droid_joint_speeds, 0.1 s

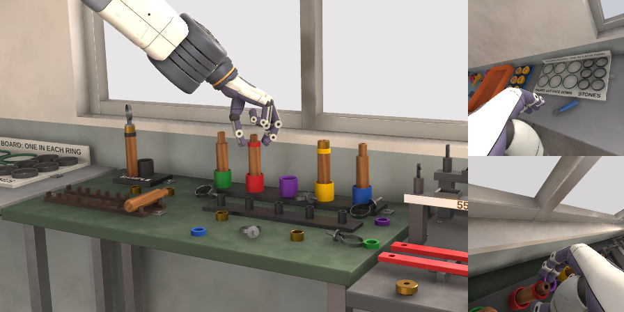R joints 24 45 -9 65 7 -86 85, 503 -650 922, 0 -2 -100, -9 -100 2, 34, tips 14 20 125, 24 69 125, 6 69 126, -10 41 60, -22 41 55. L joints 56 4 -45 93 17 -103 46, 609 -5 1147, 0 0 -100, -100 0 0, 96, tips 15 12 123, 21 -106 124, 4 -106 125, -13 -107 122, -28 -104 102. Torso joints 842. Base. Camera -955 -277 1220, 95 -21 -22, -23 -97 -3

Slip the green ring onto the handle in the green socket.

[0.00, 0.00, 0.00, 0.00, 0.00, 0.00, 0.00, 0.64, 0.000, 0.000, 0.000, 0.000, 0.000, 0.000, 0.000, -0.014, 0.001, 0.001, -0.001, 0.021, 0.000, 0.000, 0.000, 0.00, 0.00, 0.00, 0.00, 0.00, 0.00, 0.00, 0.00, 0.000, 0.000, 0.000, 0.000, 0.000, 0.000, 0.000, 0.000, 0.000, 0.000, 0.000, 0.000, 0.000, 0.000, 0.000, 0.000, 0.000, 0.000, 0.00]
